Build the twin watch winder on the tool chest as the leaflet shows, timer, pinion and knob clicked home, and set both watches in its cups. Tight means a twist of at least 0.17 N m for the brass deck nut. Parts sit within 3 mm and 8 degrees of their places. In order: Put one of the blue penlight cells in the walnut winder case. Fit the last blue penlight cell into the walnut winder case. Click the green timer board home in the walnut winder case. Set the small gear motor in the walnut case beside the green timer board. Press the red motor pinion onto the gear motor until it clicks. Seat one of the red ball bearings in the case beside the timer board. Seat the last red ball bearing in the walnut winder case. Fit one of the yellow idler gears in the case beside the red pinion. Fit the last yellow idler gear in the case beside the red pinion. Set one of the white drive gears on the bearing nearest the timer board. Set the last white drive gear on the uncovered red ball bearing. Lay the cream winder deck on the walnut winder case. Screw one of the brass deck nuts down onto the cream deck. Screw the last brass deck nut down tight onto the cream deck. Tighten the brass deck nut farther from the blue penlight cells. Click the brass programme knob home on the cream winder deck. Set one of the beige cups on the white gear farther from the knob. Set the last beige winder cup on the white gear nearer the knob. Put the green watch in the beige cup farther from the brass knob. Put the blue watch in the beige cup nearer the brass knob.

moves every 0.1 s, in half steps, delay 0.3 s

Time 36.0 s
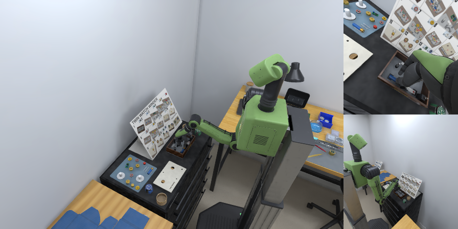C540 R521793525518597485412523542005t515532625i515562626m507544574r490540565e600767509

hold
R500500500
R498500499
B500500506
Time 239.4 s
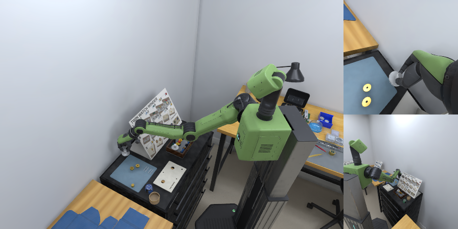C540 R432785504500600500400500508005t515533624i516561625m507545563r490543555e529744504

hold
R500474500
R504446500
R524428501500504496500
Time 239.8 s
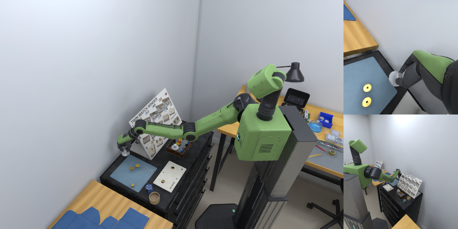C540 R432785503500600500400500508005t515533624i516561625m507545563r490543555e529744504

R553432505498508489500t502510497
R579452510496512486500
R596480511496514486500
R606500512497516488500
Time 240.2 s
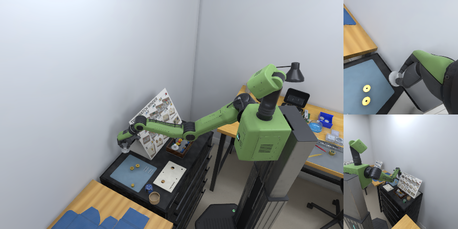C540 R434775504501600500400501509005t515533624i516561625m507545563r490543555e529744505

R607510514495518489500
R607516517496520490500
R606520519498520492500
R605520522499520494500
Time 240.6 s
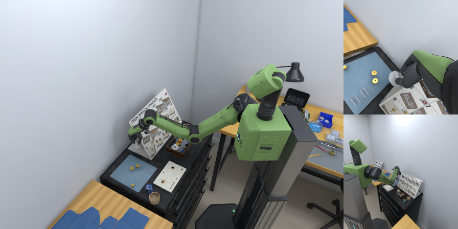C540 R456769506509600496403510521005t516533624i516561625m507545563r490543555e541756508

R605520525500522496500
R603522530502522499500
R602524536503524501500
R599526542504526500500
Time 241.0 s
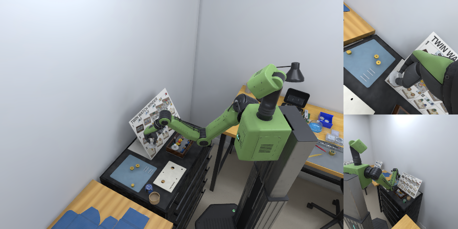C540 R476773510512599493407514533005t516533624i516561625m507545563r490543555e552764512

R594526550506528501500
R585526558507530500500
R572526564509532499500
R557524566509532499500
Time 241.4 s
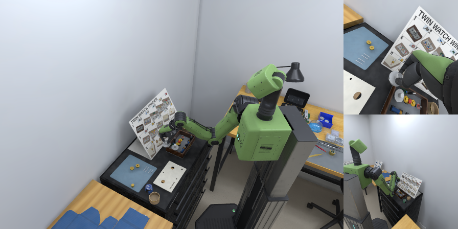C540 R497777517510599493414512549005t516533624i516561625m507545563r490543555e571770522

R545522566509532499500
R538520566509534499500
R532518567509534499500
R526518566510534501500
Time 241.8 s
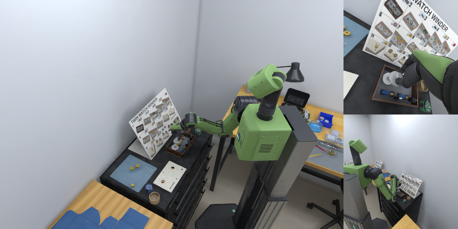C540 R514784532508600497429507570005t516533624i516561625m507545563r490543555e591767540

R523520564508530502500
R516526553507522503500
R511528538504514502500
R505518520
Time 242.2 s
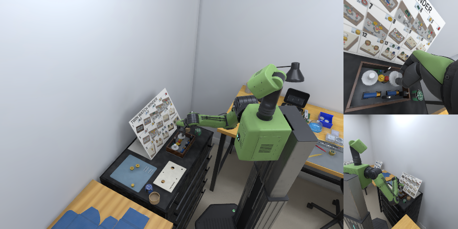C540 R520788545507600502449502586005t516533624i516561625m507545563r490543555e597761550

hold
hold
R500498500500500500500
hold
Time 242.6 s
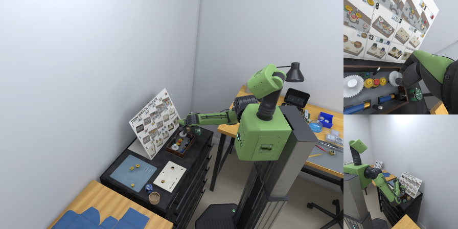C540 R522793552506600504457499590005t516533624i516561625m507545563r490543555e599759553

R503504501499502503500
R503510501
R503512501498502504500
R502510499
R502506499498502501500
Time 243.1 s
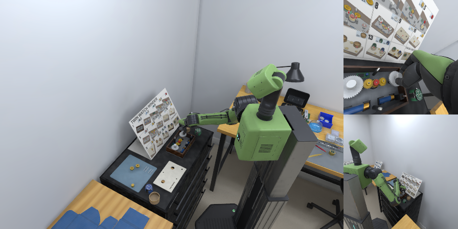C540 R523793553505600503458499591005t516533624i516561625m507545563r490543555e600758553

hold
hold
hold
R500506500500498500500
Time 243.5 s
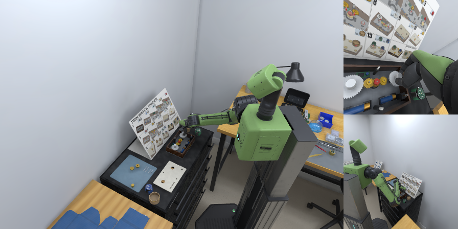C540 R523795553504600502459499591005t516533624i516561625m507545563r490543555e601758553

R500512500500496500500
R500514500500496500500
R500514500498496501500
hold
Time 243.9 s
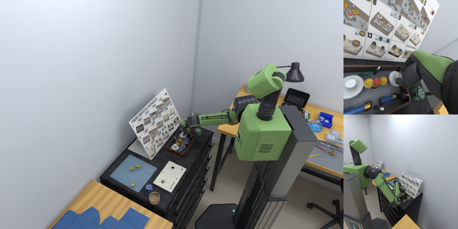C540 R523796553504600502458500591005t516533624i516561625m507545563r490543555e602758553

hold
hold
Rt500505499i500495499
Rt501500500i500499500
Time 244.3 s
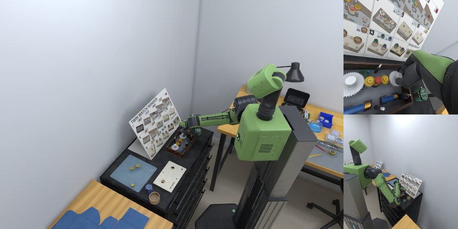C540 R523798553503600502456500590005t516533624i516561625m507545563r490543555e603758553

Rt500498500i500501500
Rt500497500i500503500
hold
hold
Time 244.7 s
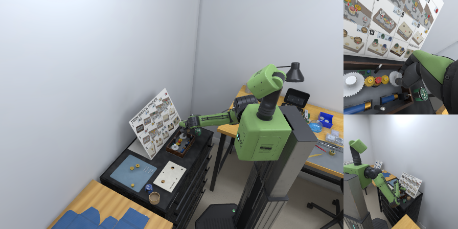C540 R523798553503600502456500590006t516532624i515562625m507545563r490543555e603758553

Rt500499500m500498503r500498504
Rt500499500i500501500m500498505r500497506
Rm500499508r500498508
Rt499499500
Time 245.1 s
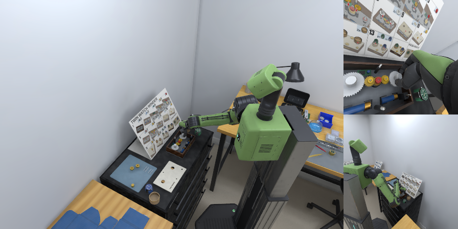C540 R523798553503600502456500590010t516530624i515565625m507545563r490543555e603758553

R500492500500504500500t499499500m500500504r500500504
R500478500502510499500m500500502
R499466498502512499500m500500502r500500502
R499458498503510501500m500500502
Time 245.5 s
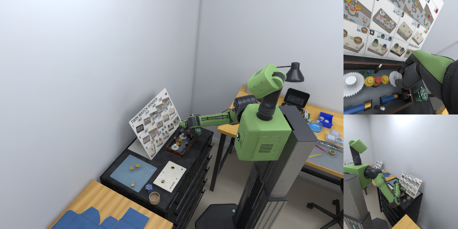C540 R523798553503600502457500590011t515529624i515566626m507543571r490541564e603758553

R502464499503506501500
Rm499501501
R500496500
R500500500500500500500
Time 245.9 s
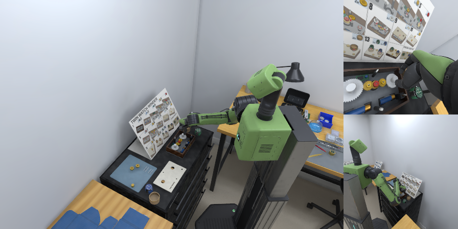C540 R523790552503600503464498593011t515528624i515566626m507543573r490540566e599758553

R500500500
Rt500497501i499504500m500500501
Rt500483503i499520500m500503511r500500506
Rt500461498i500540495m498527535r499509529
Rt500447487i504553485m497564538r497547548
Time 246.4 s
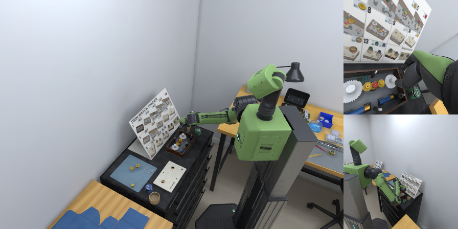C540 R523789552503600503464498593011t515528624i516566626m506544574r490541566e599758554

Rt498454482i505543483m496579521r498575536
Rt499471483i505524487m500557501r499575511
Rt500488490i503510493m501526494
Rm502511495
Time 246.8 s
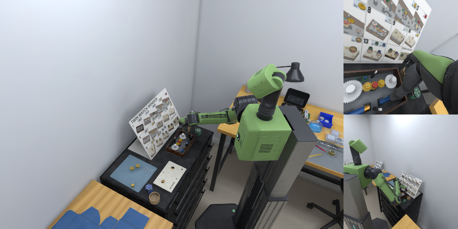C540 R523789552503600503464498593096t515483620i517613618m503585615r489564609e599758554

Rr500510494
B500500502
B500500510
B500500521
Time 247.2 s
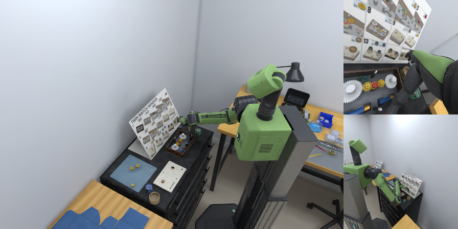C540 R523789552503600503464498593096t515464607i521629607m504629608r488626608e599758554

B500500532
B500500541
R499500498 B500500550
B500500559
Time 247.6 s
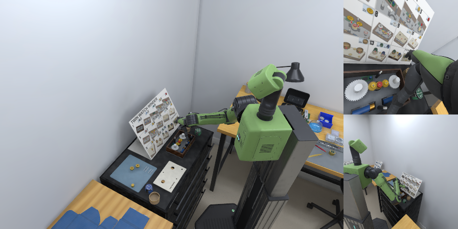C540 R519789549503600504460498592096t515464607i521630607m504631608r488631604e596758553

R499498498 B500500566
B500500572
R499500498 B500500576
R499500498 B500500579
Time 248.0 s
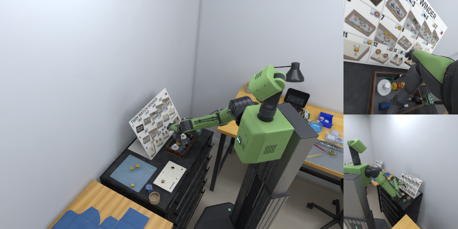C540 R506789533502600504446498584096t515464607i521630607m504631608r488631604e583758549

B500500580
B500500582
B500500580
B500500578
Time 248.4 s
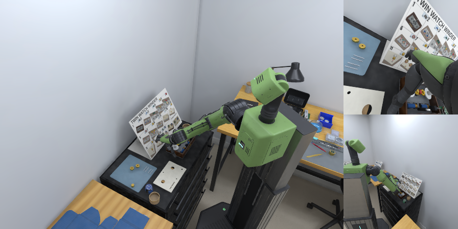C540 R491789502501600504426498568096t515464607i521630607m504631608r488631604e558758536

B500500572
B500500567
B500500560
B500500552
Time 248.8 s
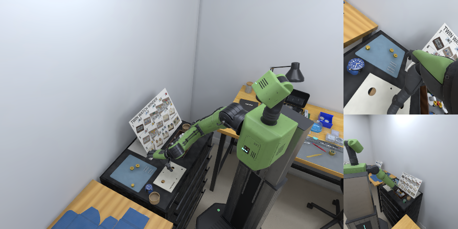C540 R484789472500600505413498549096t515464607i521630607m504631608r488631604e542758521

B500500543
R499500502 B500500533
B500500523
B500500512
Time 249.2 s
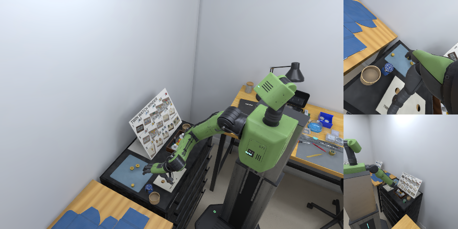C540 R484789453500600505407498536096t515464607i521630607m504631608r488631604e534758511

R501500503
hold
hold
hold
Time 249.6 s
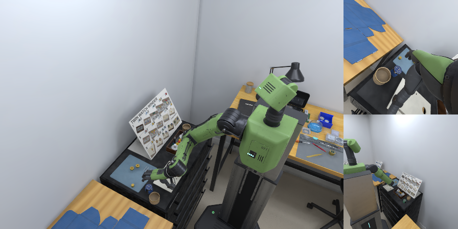C540 R484789445499600505405498530096t515464607i521630607m504631608r488631604e531758505

R501500498
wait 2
R512504519499504502500t500503504i500496504m500496504r500496504
R526510541499510504500t500505505i500495505m500495505r500495505
R537516564498514506500i500494505
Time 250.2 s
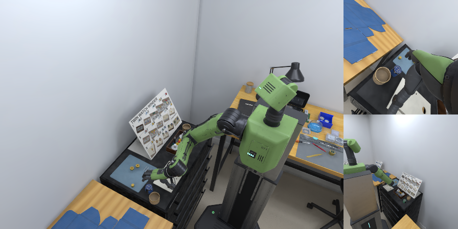C540 R484789446499600505405498530096t515464607i521630607m504631608r488631604e531758505

R545520577497518508500t500504503i500495504m500495504r500495504
R549524583498518506500m500496503r500496503
R547524578499518504500t500503501
R535526557497514501500t500500499i500498501m500499500
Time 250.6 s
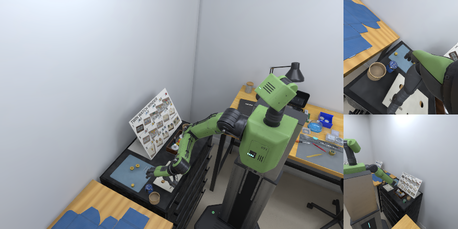C540 R489791453497600504407496536096t515468611i521625612m504626612r488626609e533754514

R522528535499510497500t500503502i500496502m500498501
R509520516t500500501i500499500m499500500
Ri500499500m500499500
R501502498500500500500t500503501i500498501m500498501
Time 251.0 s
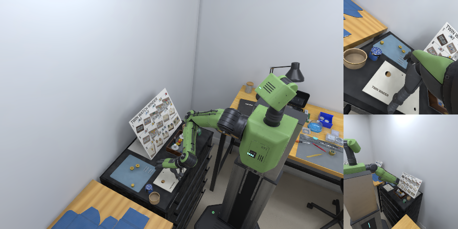C540 R498797470494600502413494548096t515471612i521621614m504622615r488622612e536741530

Rt500499499i500501499m500501500
R502502501t500500499i500502499m500501500
R501516498499500497500
R501530498498500495500
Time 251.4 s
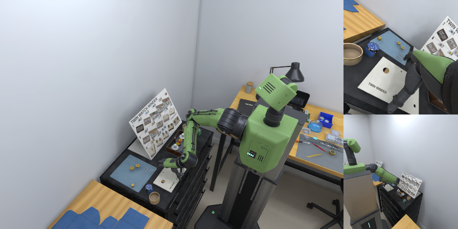C540 R499799471495600502413495550096t515473614i521618615m504621616r488622612e536741530

R501536496496500494500t500500501
R501536498496500494500
R501530498498500495500
R501522498
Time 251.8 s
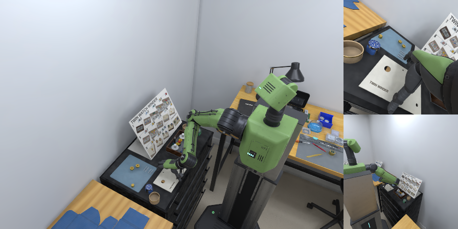C540 R499803471498600501413498550096t515472613i521621614m504622615r488622612e539743530

R501512498499500497500
hold
hold
hold
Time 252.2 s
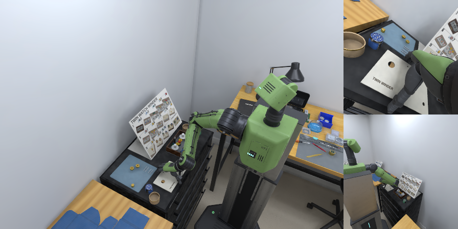C540 R499809471501600499413502550096t515472614i521621614m504622615r488622612e541746529

Rt500505503i500496503m500495504r500495504
hold
R500500500i500496503m500495503r500495504
Ri500496503m500494503r500494504
Ri501500500m500495503r500494504
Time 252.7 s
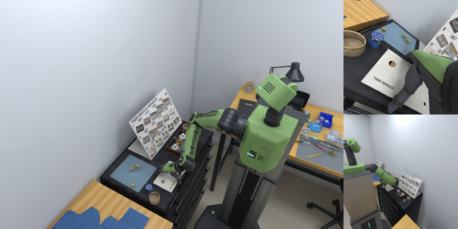C540 R500810470502600499413502550096t515474615i521619616m504620617r488620614e542746529

R500500500t500502501i500501499m500496503r500493504
Rt500498499m500496503r500499500
Rt500498498m500495503
Rm500497501
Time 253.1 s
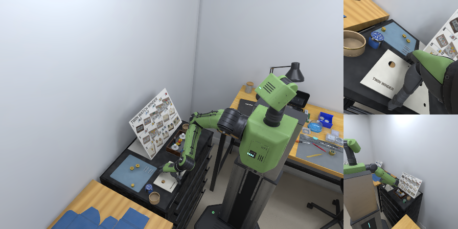C540 R499810471502600499413502550096t515476617i521617618m504614621r488614618e542746529

Rt500508503i500497501m500498500r500498501
Rt500514506i500494503m500496500r500498501
Rt500518507i500492503m500495500r500497501
Rt500515506i500494503m500493501r500496501
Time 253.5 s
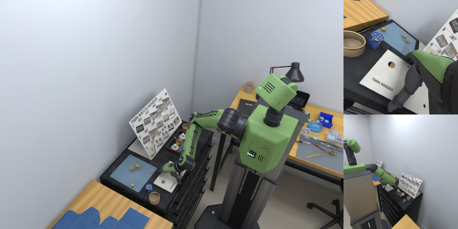C540 R499809471501600499413502550096t515474615i521618616m504611623r488614618e542746529

Rm500492502
hold
Rr500497501
Rt499514504
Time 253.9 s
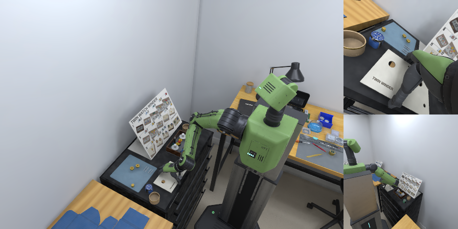C540 R500809470502600499413502550096t515478618i521614618m504611623r487613618e542746529

R497494501502498501500
R497480501501496503500
R497476501501496504500
R500484500501496503500t497512503i500494502m501491501r501496501
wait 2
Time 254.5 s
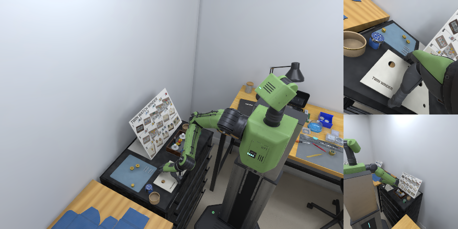C540 R499808471501600499412501548096t516479618i521615618m504612623r487613618e541745529

hold
Rt497510503m500491502
hold
R501498498
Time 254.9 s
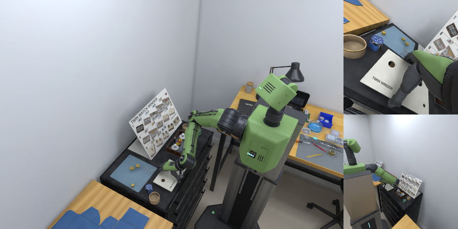C540 R499806471500600500412500547096t516480618i521615618m504611622r488613618e540743530

hold
hold
Rt496510503m501491502
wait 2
R500492500e500492500
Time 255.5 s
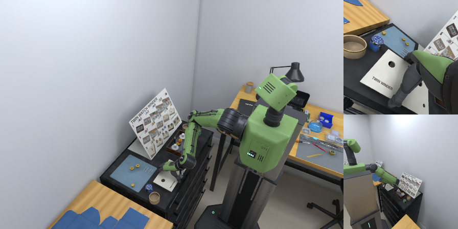C540 R499806470500600500412500547096t516479618i521614618m504611623r488613618e540743530

R500478500e500478500
R501462498e500464500
R502450501e497456501
R502444501t499510503r500495502e496452501
